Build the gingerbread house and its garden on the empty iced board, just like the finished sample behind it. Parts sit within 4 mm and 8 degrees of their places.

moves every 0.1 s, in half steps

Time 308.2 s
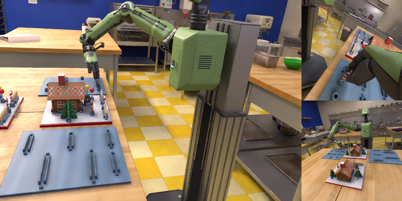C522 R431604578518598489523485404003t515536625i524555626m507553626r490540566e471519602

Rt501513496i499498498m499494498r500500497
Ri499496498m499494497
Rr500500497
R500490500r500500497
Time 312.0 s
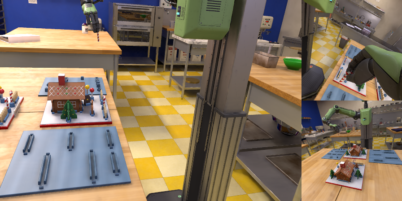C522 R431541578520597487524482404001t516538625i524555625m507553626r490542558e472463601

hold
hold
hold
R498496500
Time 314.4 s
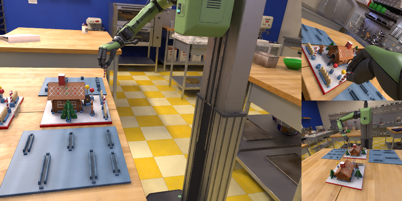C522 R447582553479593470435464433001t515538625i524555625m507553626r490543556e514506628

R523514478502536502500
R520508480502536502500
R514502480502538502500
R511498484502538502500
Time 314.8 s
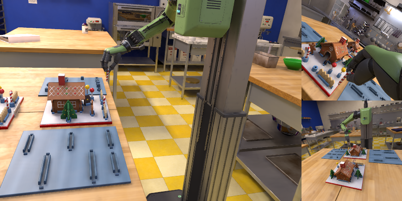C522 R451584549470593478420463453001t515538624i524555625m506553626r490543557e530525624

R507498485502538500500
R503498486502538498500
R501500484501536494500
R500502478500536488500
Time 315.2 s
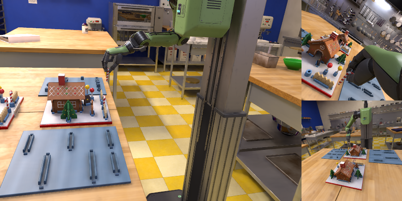C522 R452584546467594488409465476001t515538624i524555625m506553626r490543557e544547608

R500506469497532483500
R502508460494526478500
R502508460494518478500
R503506466495512483500
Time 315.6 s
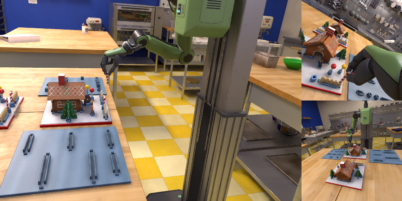C522 R453585538478597491403478496001t515538624i524555625m506553626r490543557e547566581

R502504480496506489500
R502502492
hold
hold
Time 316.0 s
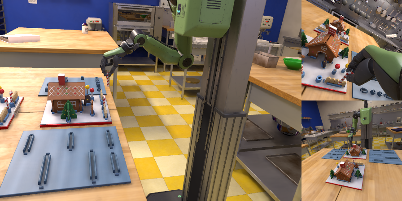C522 R453586536483598489402483499001t515538624i524555625m506553626r490543557e546569575

hold
B500500505
B500500513
B500500518
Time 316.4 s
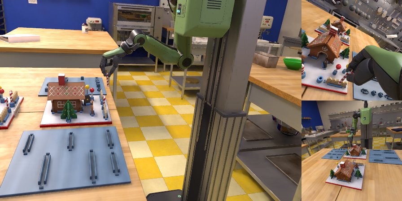C522 R453586534483598489402483498001t515538624i524555625m506553626r490543557e545569574

B500500512
hold
hold
hold
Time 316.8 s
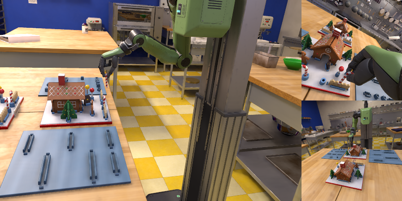C522 R452586532483598489402483495001t515538624i524555625m506553626r490543557e544569574

R498508489500496500500 B500500500
R496518477502492502500
R494528460503486505500
R494534450503482505500
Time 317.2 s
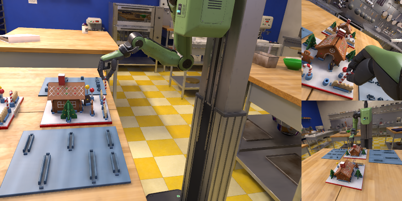C522 R451590527483598489402481489001t515538624i524555625m506553626r490543557e546571567

R494536450503484505500
R494534458503488505500
R497528475502492502500
R500522490
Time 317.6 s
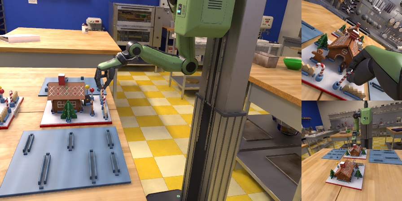C522 R450597519481598489404479479001t515538624i524555625m506553626r490543557e549573555

R502520498t500507498i499497499
R502520500
R500518498
R500516498
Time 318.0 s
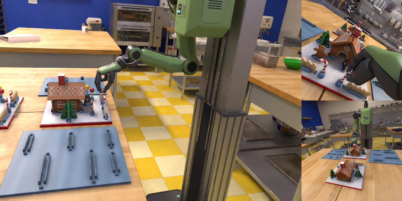C522 R450601518481598489404479479001t515538624i524555625m506552626r490543557e550572555

R500510500
hold
hold
hold
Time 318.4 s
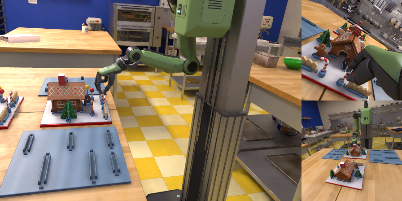C522 R450602518481598489404479479001t515538624i524555625m506552626r490543557e550572555

Rt500504499i500498499m500498499
Rt500499500i500499500m500499500
Rt500498500i500502500m500502500
Rt500497500i500503500m500503500
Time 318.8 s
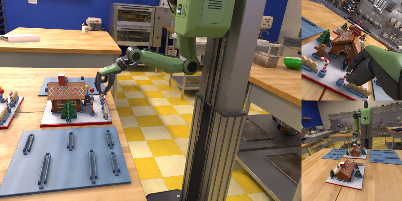C522 R450602518481598489404479479004t515536625i524556625m506554626r490543557e550572555

Rt500497500i500505500m500504500
Rt500493500i500508500m500511500r500499502
Rt500485500i500515500m500518499r500499505
Rt500479500i500522500m500523499r500498506
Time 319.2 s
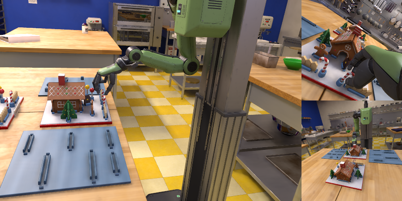C522 R450602518481598489404479479028t515525625i524568625m506568626r490541560e550572555

Rt500481499i500520500m500520499r500499505
Rt500488500r500499504
Ri500505500
Rt500498500r500500502
hold
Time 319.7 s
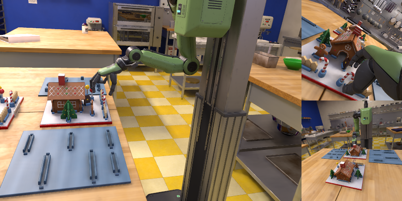C522 R450602518481598489404479479059t515510624i524584625m506584625r490540566e550572555

hold
R500490500
R500476500
R502460500499500504500
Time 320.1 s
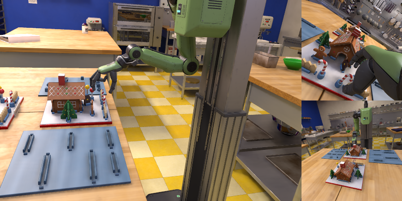C522 R450599518481597489404479479060t515510624i524584625m506584625r490540566e550572555

R507452504496502507500
R517448507491502515500
R526446511487502524500
R534446513482502527500
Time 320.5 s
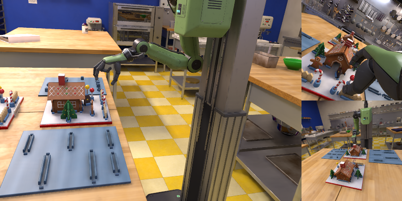C522 R454587520468593482408465483060t515510624i524584625m506584625r490540566e556570559

R539446510480500529500
R538450505478498528500
R536456501475498526500
R535462499473496523500
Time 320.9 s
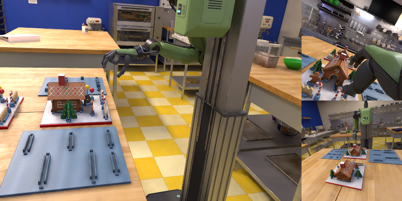C522 R461576520451580467417445490060t515509624i524584625m506584625r490540566e570561569

R531468500470494519500
R526474501471488515500
R522476500472482509500
R522474500476478506500
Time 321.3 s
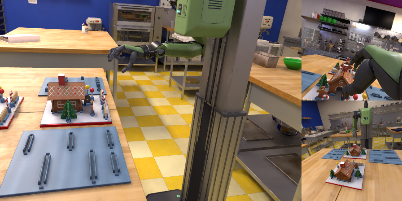C522 R467570519449566446423436494060t515509624i524584625m506584625r490540566e573553583

R523472496484474501500
R524474494492474500500
R522476492496480501500
R518482493500490502500
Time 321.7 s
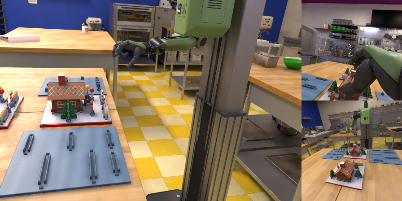C522 R472564518458562434426435486060t515509624i524584625m506584625r490540566e566545599

R509492496500496502500
hold
hold
hold
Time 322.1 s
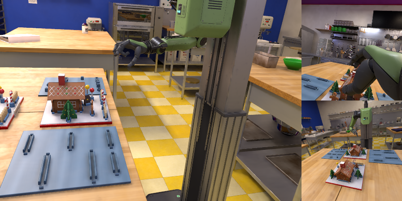C522 R473564518458562434426434485060t515509624i524584625m506584625r490540566e566544600

R489510504502508500500t500509500i500491500m500492500
R480520506504514501500t500513500i500488500m500488500
R475526505508522500500t500512500i500488500m500488500
R473528503513528498500t500506500i500497500
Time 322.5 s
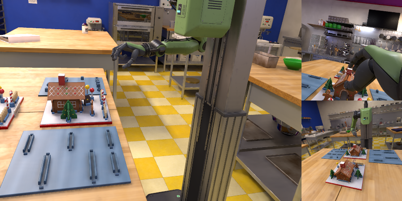C522 R468568519450565442425435492036t515521624i524572625m506572625r490540566e570549592

R475526501519528496500t500503500i500498500m500499500r500500499
R478524500526524491500t500501500i500497500m500498500r500500501
R474526499531516486500t500503500i500495500m500497500r500500501
R469530500534508482500i500499500m500498500r500499500
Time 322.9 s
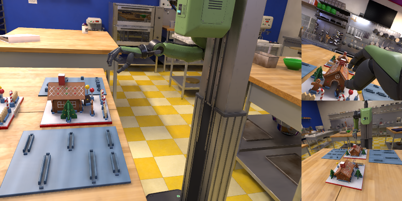C522 R463574520449578464419442491030t515524624i524569625m506569625r490540566e574558572

R465534501531502478500i500498500m500498500r500500499
R465538501525502474500t500503500i500498500
R465544499524502470500t500500499i499500500m500501500
R465550493523500468500t500505499i500498500m500498500
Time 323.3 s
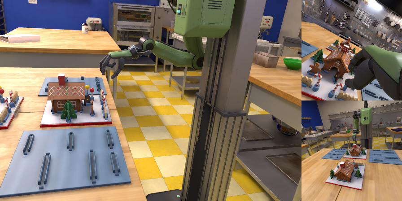C522 R456584521466592481409462483027t515526624i523568625m506569625r490540565e562567563

R467550490521498467500t500499500i501500500m500499500r500500501
R471546490518498469500t500499501i501500500
R477536491513496476500i500501500
R487526493509496483500
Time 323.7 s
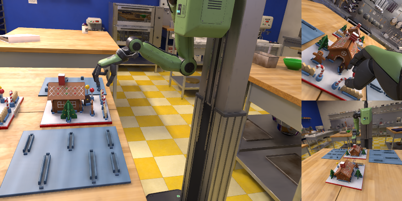C522 R451593519485599492404483477027t515525625i524568625m506567625r490540566e547573554

R494512497
hold
R500500500
hold
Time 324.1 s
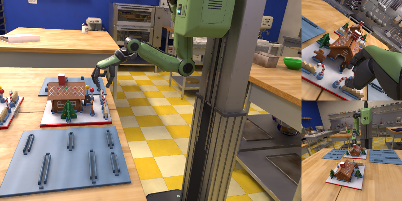C522 R450594519487599493404486477027t515525625i524568625m506567625r490540566e545574553

R500504500
R500518500
R498532500498502498500
R498536500
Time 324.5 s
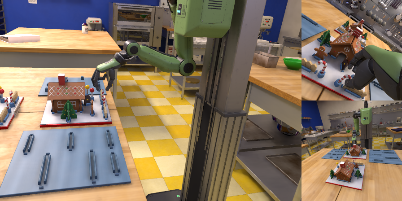C522 R450599519488599492403486478027t515525625i524568625m506567625r490540566e545574553

R500532500500500500500
R500518500
R500506500
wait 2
Rt500506500i500495500m500496500
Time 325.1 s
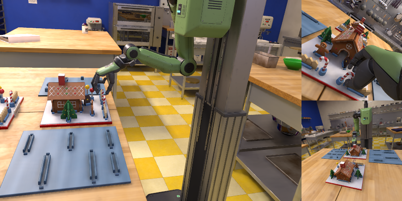C522 R450602519488599493404486477027t515525625i524568625m506567625r490540566e546573554

hold
Rt500506500i500495500m500496500
Rt500506500i500495500m500496500
Rt500505500i500495500m500496500
